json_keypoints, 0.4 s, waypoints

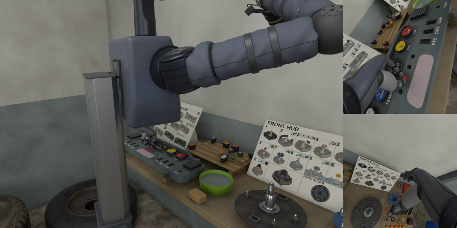R 488 -169 1438, 0 0 -100, 100 0 0, 96, tips 15 -12 123, 21 106 124, 4 106 125, -13 107 122, -28 104 102. L 198 470 932, 1 1 -100, -89 47 -1, 0, tips 15 -33 124, 16 -54 125, 7 -44 71, -10 -40 63, -21 -39 57. Base. Camera -215 -794 1492, 39 88 -27, 91 -41 -3
{"right": {"points": [488.4, -168.8, 1558.1, 430.4, -168.5, 1438.1, 546.4, -168.6, 1438.1], "thumb": [14.9, -12.0, 123.1], "index": [21.1, 105.6, 124.2], "middle": [4.0, 106.3, 125.3], "ring": [-12.5, 106.7, 121.6], "little": [-28.1, 104.4, 102.2]}, "left": {"points": [196.7, 468.9, 1051.6, 189.1, 474.4, 931.5, 207.1, 464.9, 931.7], "thumb": [14.8, -33.4, 123.9], "index": [16.4, -53.8, 124.8], "middle": [6.6, -43.9, 70.8], "ring": [-10.1, -40.5, 62.8], "little": [-21.2, -39.3, 56.7]}, "base": [0.0, 0.0, 0.000]}

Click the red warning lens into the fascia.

{"right": {"points": [489.9, -165.7, 1558.5, 431.8, -165.6, 1438.6, 547.8, -165.7, 1438.5]}, "left": {"points": [195.0, 470.4, 1042.9, 186.4, 475.7, 923.0, 204.1, 466.4, 922.9], "thumb": [15.3, -40.6, 122.1], "index": [17.2, -49.1, 123.4], "middle": [6.5, -43.8, 70.6], "ring": [-10.2, -40.6, 62.5], "little": [-20.7, -39.3, 56.4]}, "base": [0.0, 0.1, 0.000]}
